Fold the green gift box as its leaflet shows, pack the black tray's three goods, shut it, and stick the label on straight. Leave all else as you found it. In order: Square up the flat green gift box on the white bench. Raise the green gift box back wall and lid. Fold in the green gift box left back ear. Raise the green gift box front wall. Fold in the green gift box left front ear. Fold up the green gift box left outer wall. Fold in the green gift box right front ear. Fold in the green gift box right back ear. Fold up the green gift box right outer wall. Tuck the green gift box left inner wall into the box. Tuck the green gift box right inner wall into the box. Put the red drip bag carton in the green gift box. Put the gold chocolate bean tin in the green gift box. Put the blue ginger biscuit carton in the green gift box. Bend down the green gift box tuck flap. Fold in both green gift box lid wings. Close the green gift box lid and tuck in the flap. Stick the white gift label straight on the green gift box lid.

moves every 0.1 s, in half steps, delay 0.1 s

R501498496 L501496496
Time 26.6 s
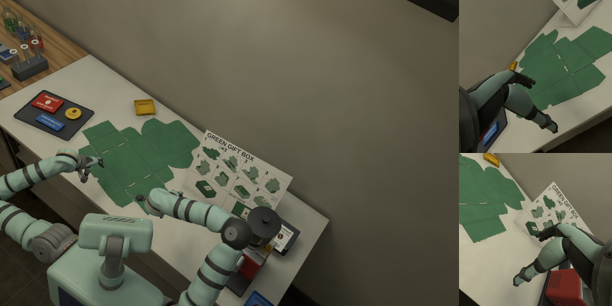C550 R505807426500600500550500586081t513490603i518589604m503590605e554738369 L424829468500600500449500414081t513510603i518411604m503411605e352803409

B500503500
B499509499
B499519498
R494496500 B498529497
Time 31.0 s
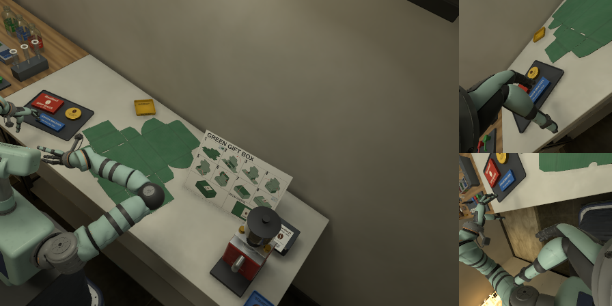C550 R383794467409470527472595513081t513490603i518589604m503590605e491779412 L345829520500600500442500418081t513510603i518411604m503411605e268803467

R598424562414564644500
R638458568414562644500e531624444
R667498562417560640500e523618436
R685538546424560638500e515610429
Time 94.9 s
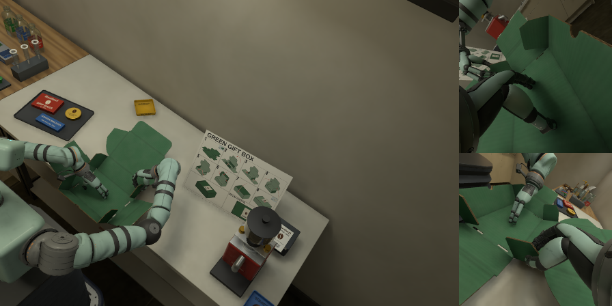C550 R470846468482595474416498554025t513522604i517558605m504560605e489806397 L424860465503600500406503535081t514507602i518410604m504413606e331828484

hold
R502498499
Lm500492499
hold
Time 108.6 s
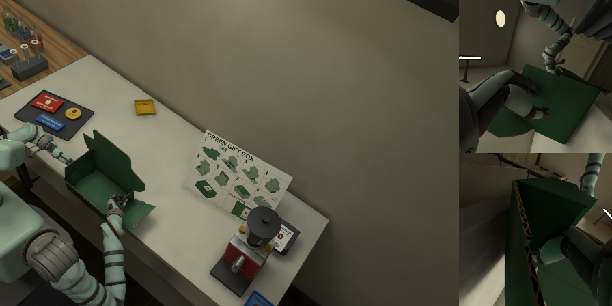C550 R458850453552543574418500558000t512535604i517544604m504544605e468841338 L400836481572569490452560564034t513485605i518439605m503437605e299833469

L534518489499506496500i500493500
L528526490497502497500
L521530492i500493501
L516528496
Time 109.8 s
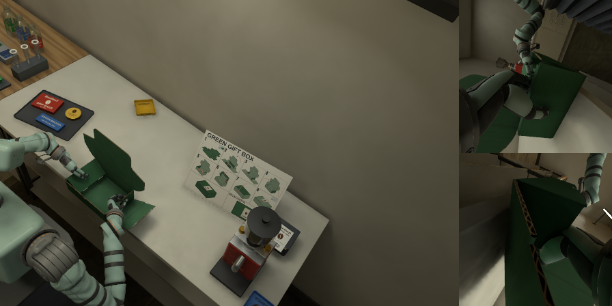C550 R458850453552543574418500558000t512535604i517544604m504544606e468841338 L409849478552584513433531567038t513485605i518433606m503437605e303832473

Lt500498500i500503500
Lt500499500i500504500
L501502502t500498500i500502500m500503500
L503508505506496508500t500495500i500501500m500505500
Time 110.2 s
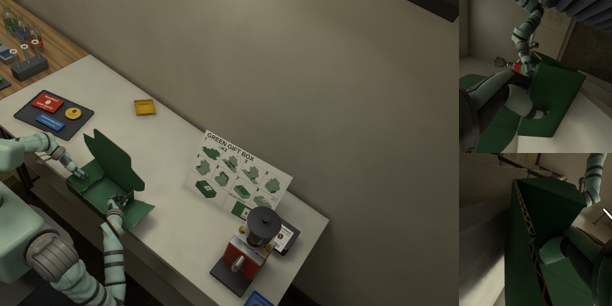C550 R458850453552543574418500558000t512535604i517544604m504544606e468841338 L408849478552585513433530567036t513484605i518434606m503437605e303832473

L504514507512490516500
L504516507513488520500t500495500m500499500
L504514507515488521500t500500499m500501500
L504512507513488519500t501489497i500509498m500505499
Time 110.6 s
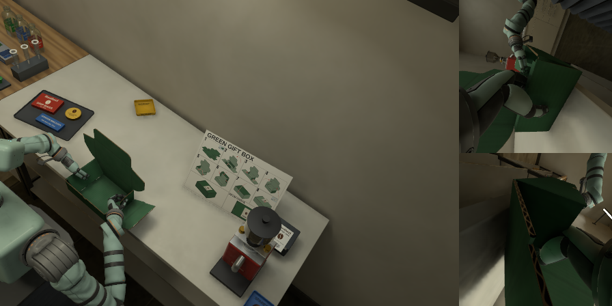C550 R458850453552543574418500558000t512535604i517544604m504544606e468841338 L409852480540588524425517565031t513479605i518434606m503438605e306830476

L502510509512490516500t502478492i499517496m501510497
L499510510508492515500t503472488i499521494m501512496
L497510512504494514500t502481492i499514496m500508497
L500506506t502482493i500510498m500507499
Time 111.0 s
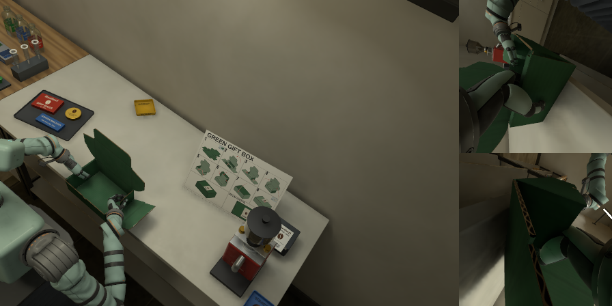C550 R458850453552543574418500558000t512535604i517544604m504544606e468841338 L408855483527590533420502560005t514466600i517449602m504447602e309829479

L504502499i500510497m500505499
Lt502484493i500512496m500508498
L504500501t503481492i500513496m500509498
L504498501t503481491m500509497
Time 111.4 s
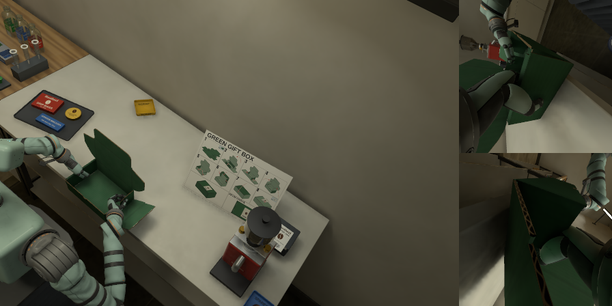C550 R458850453552543574418500558000t512535604i517544604m504544606e468841338 L408854483525591534419500559004t513465601i518449603m504448603e309829479

Lt503480491m500510497
L504500499t502479490i499514495m500511496
hold
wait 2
R504510501t505528485i499483491m500490494 L504508501t502483492i498510496m501509496
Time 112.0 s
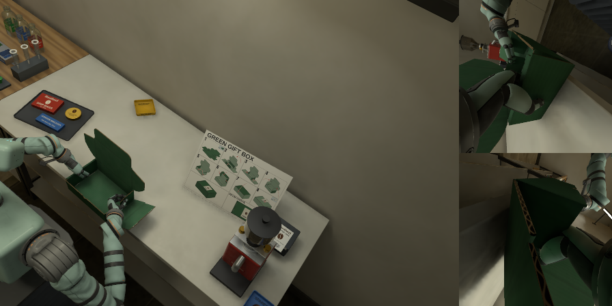C550 R458850453552543574418500558000t512535604i517544604m504544606e468841338 L408854483525591534420500559004t513466602i519450604m503450604e309829480

R505506504t504523488i499486493m500491495 L502516501t501486495i498507498m501507497
R505502506t503520491i499488495m499492496 L502524501t501489496i499505498
R507498506t502518492i499490495m499493496 L503530503499500502500t502490496m501504499
Rt501516493i498491496m499494496 L503528503t503490496i500504498
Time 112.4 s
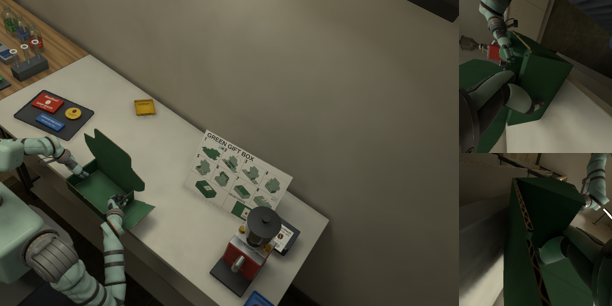C550 R458849453552543574418500558000t513534604i517544605m504544606e468841339 L408856482525590534420500559004t511467603i517450604m503450604e309830479

Rt501515494i500491496 L501524502t503491497i500503499m500503500
Rt501514495i499492497m501494497 L499524502t503491497e501516484
Rt501513495 L499524502t503492498i500502500
Ri500493497 L499524502m500502499
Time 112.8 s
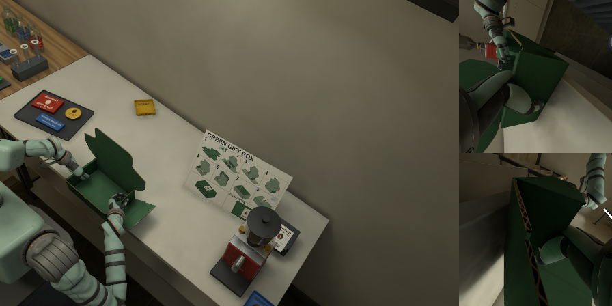C550 R459849453553542574418500558000t512534604i517545605m503545606e468841339 L408858482524591534419500559005t511468603i517450603m503450604e310831478

Rt501513495m500494497 L499524504
Rt501512495 L499524504
Lt503492497
Ri500493498
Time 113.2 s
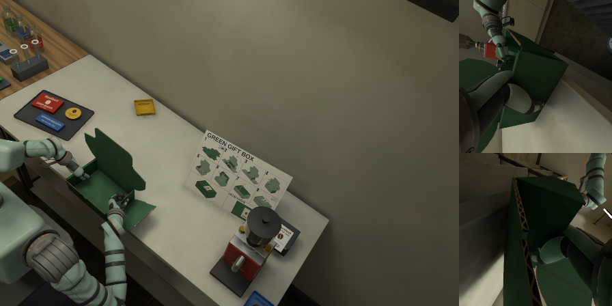C550 R459849453553542574418500558000t512534604i517545604m503545606e468841339 L408858482523591534419499559006t511469603i517450604m503450604e310831478

Rt500512496
Lt502494499i500501500m500501500
Lt501498500
Lt500501500i500499500m500499500
Lt500501500m500499500
Lt500502500i500497500m500498500
Lm500497500
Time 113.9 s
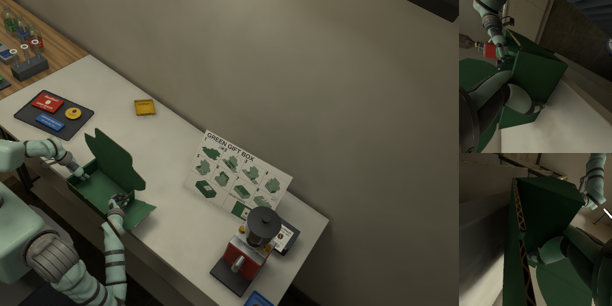C550 R459849453553542574418500558000t512534604i517544605m503545606e468841339 L408859482523592533419499559009t510471603i517450604m503449604e310831478

Li500499500m500498500
Li500502500
Li500502500
hold
L498522506
L498524506
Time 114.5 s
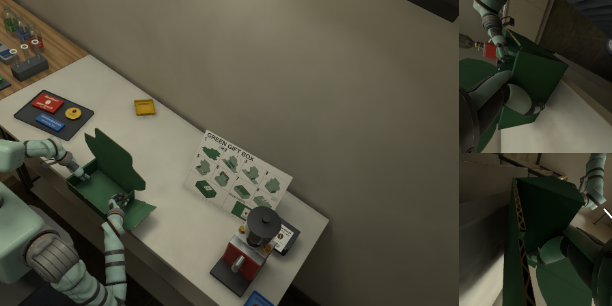C550 R459849453553542574418500558000t512534604i517544605m503545606e468841339 L408859482523592533419499559011t510472604i517450604m503447604e310831478

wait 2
L498514508t501506500i500495500m500495500
L498502508t502515500i500488501m500488500
L498490506t502519501i500482502m500483501
L497476503t501518501i500482501m500483501
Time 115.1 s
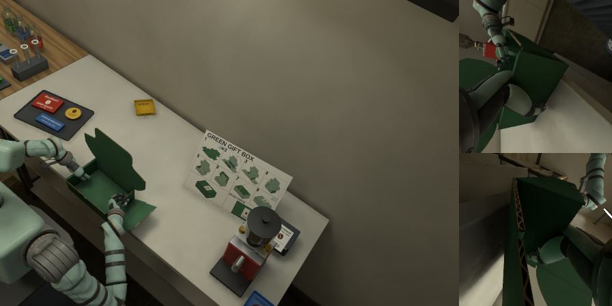C550 R459849454553542574418500558000t512534604i517544605m503545606e468841339 L408858482523592533419499559027t512480604i518442605m503440604e310830478

L490452491i500487500
L483434478
L485430475
L488440478e497476518
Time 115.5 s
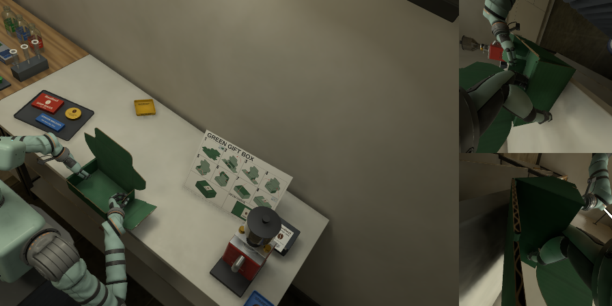C550 R459849454553542574418501558000t512533604i517544605m503545606e468841339 L406847480525591534419499559056t512495605i518427605m503426605e308824483

L491464487
hold
Rt499512495m501495498
hold
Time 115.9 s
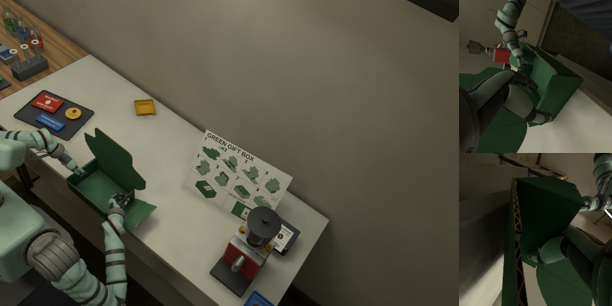C550 R459849454553542574418501558000t512533604i517544605m503545606e468841339 L405841478525591534419500559057t512495605i518426605m503426605e308823484

Rt500509497i500495498m500496498 L499496496t501503500i500497500m501497500
Rt500503499i500498499m500499499 L499478489498500501500t501509500i500491500m501492500
R499496498t500499500i500501500m499500500 L501460482493498504500t500514499i500489500m500487500
Rt500499500m500501500 L527462472477498514500t500512499i500490500m500487500
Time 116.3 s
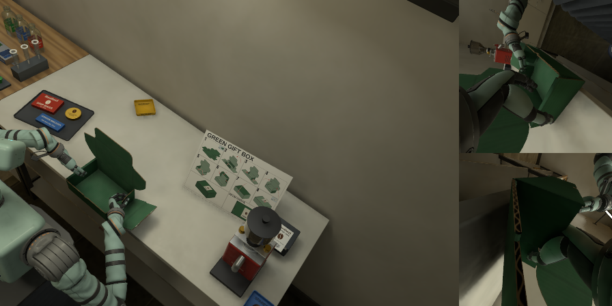C550 R459849454553543574418501558000t512532605i517545605m503545606e468841339 L405837476523592532419500559073t513503605i518418605m504419606e310820487

R501496498t500498500i500502500m500502500 L554476464462496524500i500493499
R502494501t500498500i500503500m500503500 L568508466456496529500t500503499e601490526
R497490495t500495500i500506500m500507500 L564542473460496528500e587516501
R481482473t501490500i500511500m500511499 L540572485475498515500
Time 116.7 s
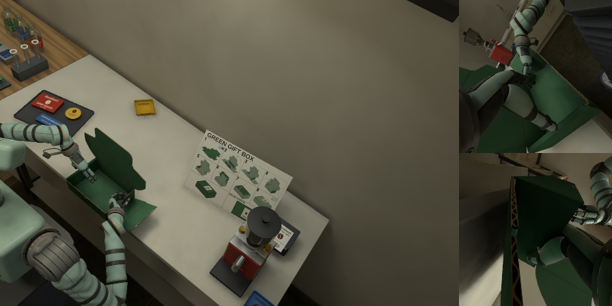C550 R459849454553542574418501558005t511530605i517547605m503548606e468841339 L416838470506600507418501557081t513510603i518411604m504410606e325816493

R467472451499500504500t501486500i500515500m500513499 L514588496491500503500
R470466439487498523500m500511500 L500584500498500499500
R483462439474496545500m500507500 L498572501
R498466449467494555500e575432485 L501556502
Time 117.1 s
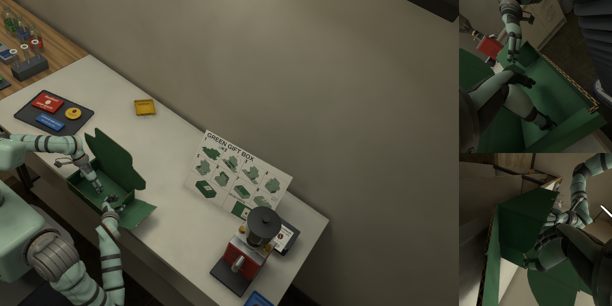C550 R453842442543558570418492557033t512517605i517562605m503562606e472835331 L419857468501600498417502556081t512511603i518411604m504410606e330827486

R508472459465494561500 L503538503
R511472462465494563500 L501520502
R513472462463494562500e567404486
R517474463464496565500e544418486 L498518501m498499501
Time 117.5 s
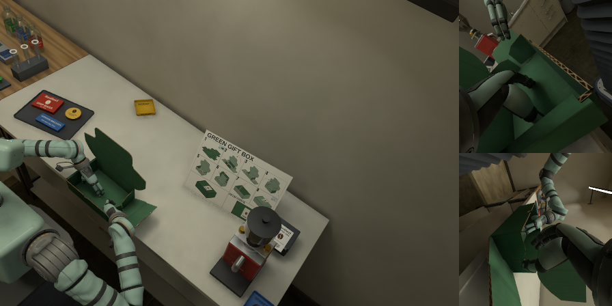C550 R453837432507586551424471558035t512516605i517563605m503563605e488816328 L420861469503600498417503556081t513512603i518411604m505411604e330828484

R515482463471500564500e514450473 Lt500498501
R508504452492508562500e460508438 Lm498498501
R498530443515520556500e397564405
R491552439534530548500e334596397
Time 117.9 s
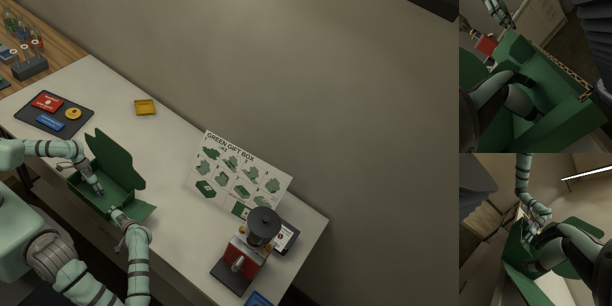C550 R453839421469583546447445564035t512516605i517563605m503563605e479817315 L420861469503600498417503556081t513512603i518411604m505411604e329829484

R488566440544538536500e288604419 Lt500497501
R494584457548542529500e274598467 Lm497497502
R502598480547542524500e302582521
R515592513539536518500e374568561 Lt501497501
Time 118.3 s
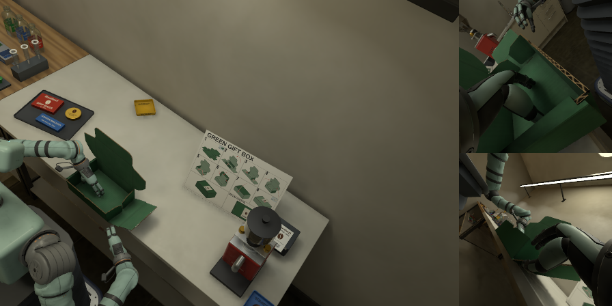C550 R452855412471552580481415549035t512516605i517563605m503563605e435837307 L420861468503600498417504556081t512511603i518411604m503411605e329829484

R530574540526526510500e434560583 Lt502497501
R535540550513514504500e477546577
R532506547502504501500e511526549
R513478533492494500500 Lm498497501
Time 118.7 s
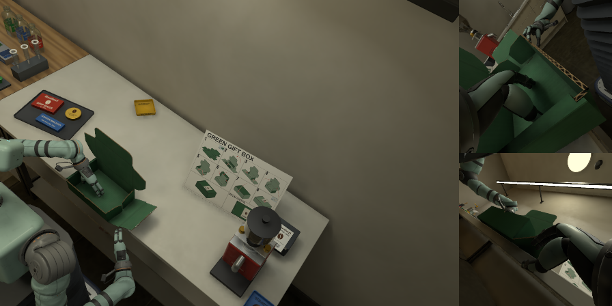C550 R458864421479540589491408539035t512516605i517563605m503563605e428847322 L420860469503600498417504556081t512511603i518411604m504411605e329829484

R496456522487488496500
R483450522483484495500 Lt502497501
R477454529483482495500
R479460536481482494500
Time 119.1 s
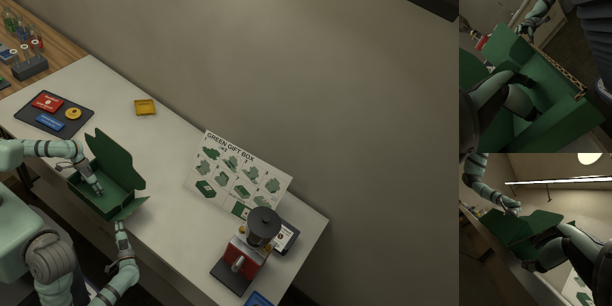C550 R455855426471551581483414548035t512516605i517563605m503563605e438845319 L420860469503600498417504556081t512511603i518411604m504411605e329829484

R486462542480480490500
R502448542487468473500
R517430541495456455500i501502501
R526428539506452445500
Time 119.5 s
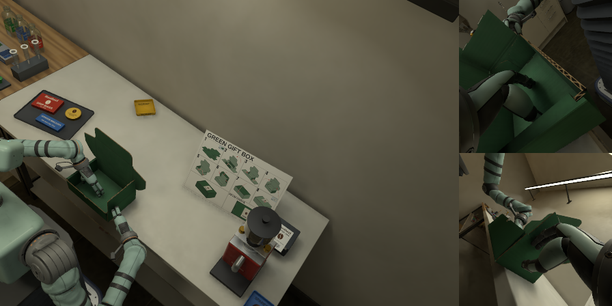C550 R454844434466565568454426549034t512516605i517562605m503563605e463839326 L420860469503600498418504556081t512511603i518411604m504411605e329829484

R526440539516452446500i501503501
R511462539516460461500
R493484538511474476500i500501500 Lt502496500m497496500
R484504533509486492500
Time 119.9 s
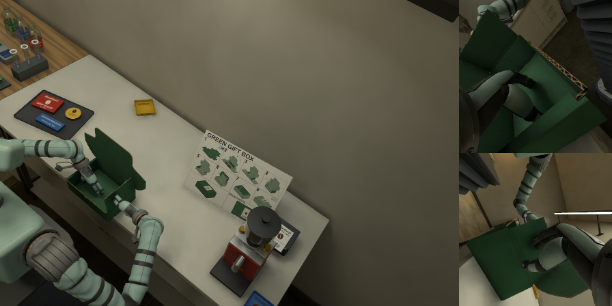C550 R457836442467569565423441523035t512515605i518562606m503563605e479833341 L420860469504600498418504556081t513511603i518411604m504411606e329829484

R483518528506494502500
R486526521i499503500 Lt503495501
R489530516 Lt503493502m497497500
R497528512
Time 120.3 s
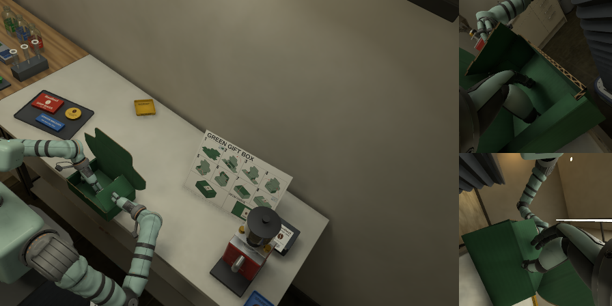C550 R453840447465567566422440519036t512515605i518564605m503563605e477837346 L419860469503600499418503557081t513511602i518411604m504410605e329828484

R500524508498502499500 L502518501501498504500
R494522507489508486500i500499500 Lm496497501
R490522505479518473500i500498500
R489524507473522465500i500497500 Lt502494501
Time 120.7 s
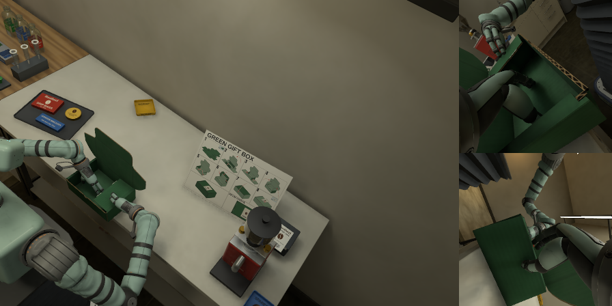C550 R452845448476575562418450529037t512515605i517566605m503563605e477836346 L420861469503600499417503556081t513511603i518411604m503408605e330828484

R491524508473522463500 Lm497499501
R496516505484514477500i501496500 Lt502495501m499501501
Lt501495501m500503502
Rt501501500i501496500 Lm500504502
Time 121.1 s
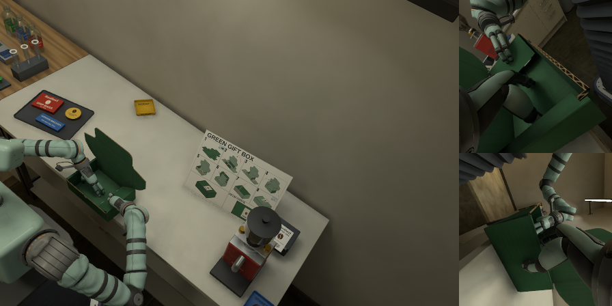C550 R451849449496584553415469543036t512515605i518565605m503563605e482832347 L420861469502600499417502556081t514511602i518411604m501406605e330828484

Lm500505502
Ri500496500 Lm501506502
hold
Lm501507502
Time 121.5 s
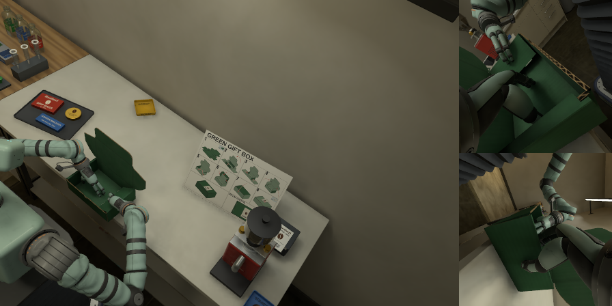C550 R451849449496584553415469543036t513515605i518564606m503563605e481832347 L420861469502600499417503556081t514511602i518411604m502406605e330828484

Lt500494501m501508502
Rt501501499 Lm502509502
hold
Ri500496499 Lm502510502
Lt499494501m502510502
Rm500499500 Lm502511502
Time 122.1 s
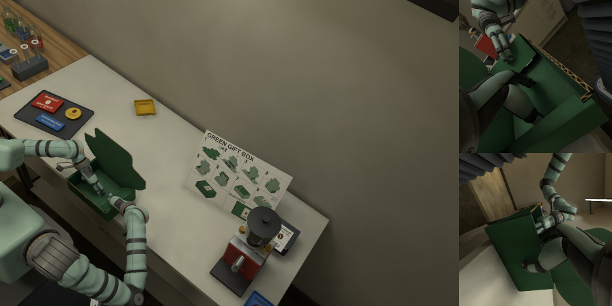C550 R452849449496584553415469542035t513515604i518563605m503563605e481832347 L420861469502600499417502556081t514511602i518411604m502407604e330828484

R503504503496504493500t500500501i500499500m500495500
R505510504490508485500t500499501i500500501 Lm502512503
R505514504487510481500m500495500 Lm503513503
R507516504485512481500t500502500i500499500m500499500 Lt499494501
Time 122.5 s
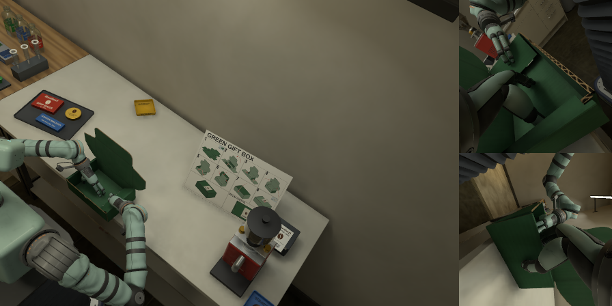C550 R452851449504587549415477547035t513515605i518565606m503560605e483831349 L420861469502600499417502556081t514511602i518411604m502407604e330828484

R509512505485512481500t501515497i500490498m500496498 Lm503514503
R507510504487512481500t502526493i500483496m500492497 Lt498494501
R510510503488510484500t503530489i499480494m501489496 Lm503515503
R514510502488506490500t502522491 Lm503515503
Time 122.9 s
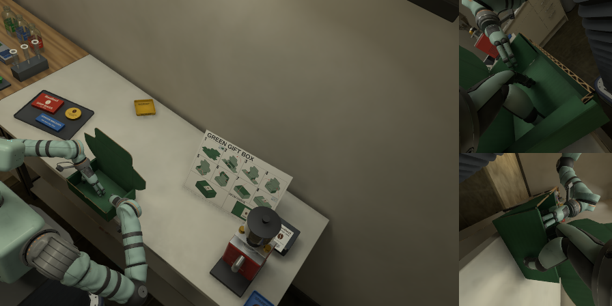C550 R454853449520590539417494556018t514526603i518558605m503557604e484830354 L420861469502600499417503555081t514511602i518411604m503407605e330828484

R515512500492504493500t502522491i499481494m501489497 Lm503516503
R512512501m500488497
Rt502522491i500482495m500489498
R512510503t502522490m500489497
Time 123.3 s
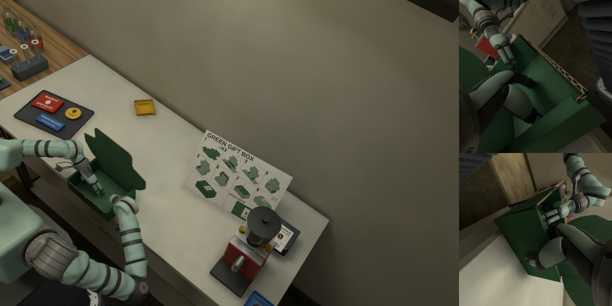C550 R454853449524590536418499558017t514528603i517558604m503557604e485829355 L420860469503600499417503555081t512509602i518411604m504412605e330828484

R512508503
R510506503 Lt501496501m500509502
hold
R510506503 Lm499507502
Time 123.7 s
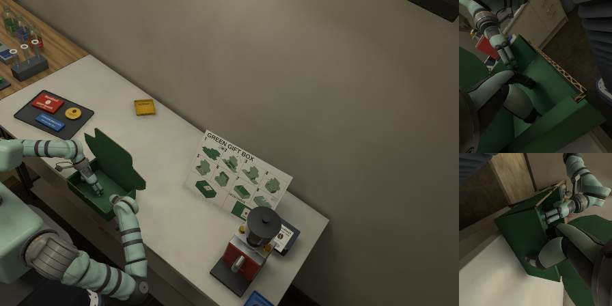C550 R455853449524590535418499558017t514528603i518558604m503557604e485829355 L420860469503600498417504556081t512509602i518411604m505415606e330829484

Lm499506502
Lt501496501m499505502
Lt502496501m499504502
Lm499503502
R510504503t502525488i499480493m501488496 Lm499502502
R508500502t503526487i499479493 Lm498502502
R508498502m500487496 Lm498501502
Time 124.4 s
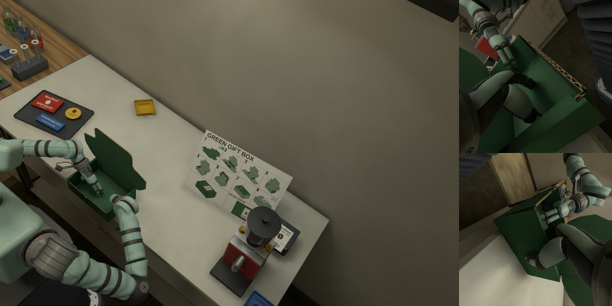C550 R455853449524590535419499558016t514528603i519557604m504556604e485829355 L420860469503600498417503556081t512509603i518411604m505414606e330828484

R508498502 Lt502497501m498500502
Lt502497501
Lt502497501m498499501
Lm498498501
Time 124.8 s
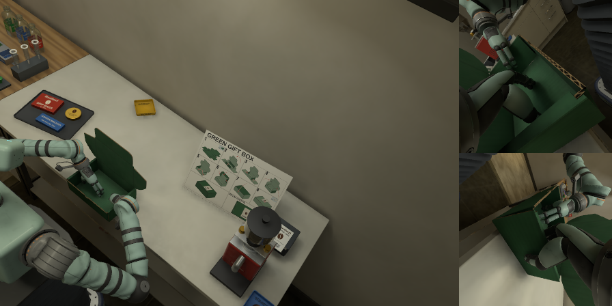C550 R455853450525590535419500558016t515527603i519556605m503555605e486829356 L420860469503600498417503556081t512508603i518411604m504414606e330828484

Rt502528486m501489496 Lt503498500
Lm497497501
Lt503498500
R504498499 Lm497496500
R504496499
R504494499 Lm497496500
Lm497495500
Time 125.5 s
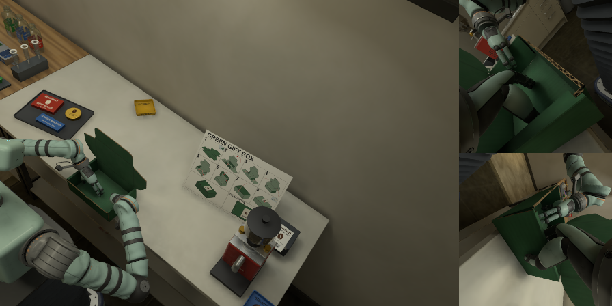C550 R455853450525590535419500558016t515527603i519556605m504555605e486829356 L420860469502600499417503556081t513507603i518411604m504413605e330828485

Lt503499500
hold
Rt502531484i497479492m500486496 Lm496494501
hold
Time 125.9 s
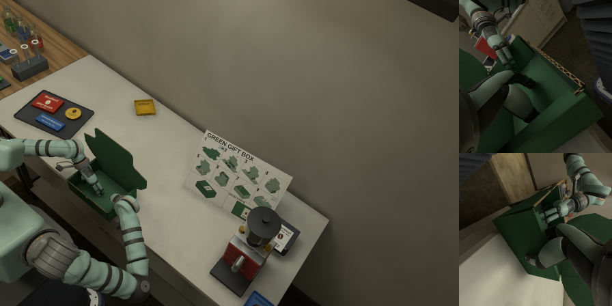C550 R456853450525590535419500558012t515528603i519553604m504553604e486829356 L420860469502600499417503556081t513507603i518411604m504412605e330828485

Rt503531483m500488496 Lm496493501
Rt504531482m500491496
Rt503528485i503487495m500491496 Lm498497500
R498506499t502522490i503491498m501493498e490510499 Lm499499500
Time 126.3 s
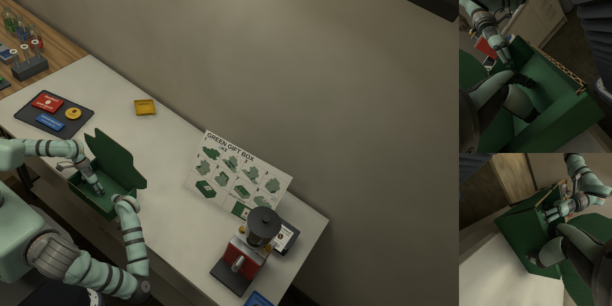C550 R456853450525590535419500558004t514531603i514547603m503548604e486829356 L420860469502600499417503556081t514508602i518411604m501406605e330828484

R498520499t501518492i502494498m501495498 Lm500501500
R499528498t501515494i500496499m501496499
R500534500t502513496i500494498 Lm501502501
R499532502t504511496i500495498 Lm502503501
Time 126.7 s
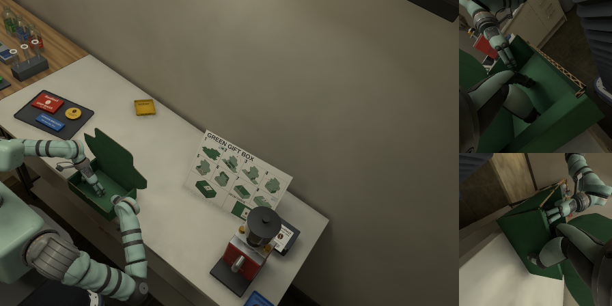C550 R456856449525590535419500558004t510532602i517548604m504549604e484831354 L420860469502600499417502556081t513508602i518411604m500406604e330828484

R499526502t504510497 Lm502504502
R501522502i500497499m500496499 Lm503505502
R501524502t504510497 Lm503506502
Rt504510497m500497499 Lm503507502
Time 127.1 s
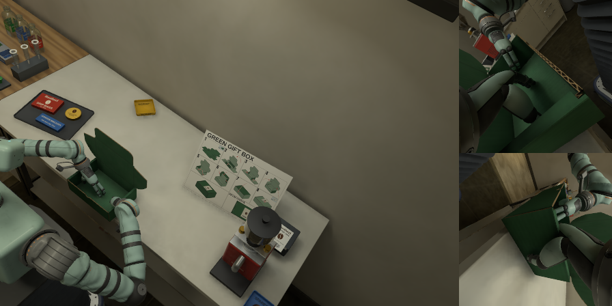C550 R456858449525590535419500558005t510530603i518547603m504548604e483832354 L420860469502600499417502556081t513508602i518411604m501406604e330828485

R502522501 Lm504508502
Rt504509497 Lm504509502
Ri499498499 Lm504509502
Lm504510502
Lt503498500m505511502
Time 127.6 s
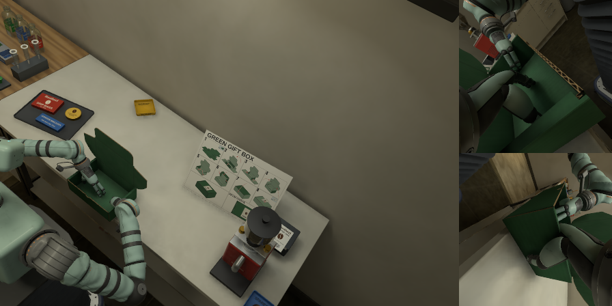C550 R456858449524591534419500558005t510530603i517547603m504547604e483832354 L420861469502600499417502556081t513509602i518411604m502407604e330828484

Lm505512502
Rt504509498m500498499
Rt502504499i500499500m500499500 Lm503511503
Rt500499500i500501500m500501500 Lm502511503
hold
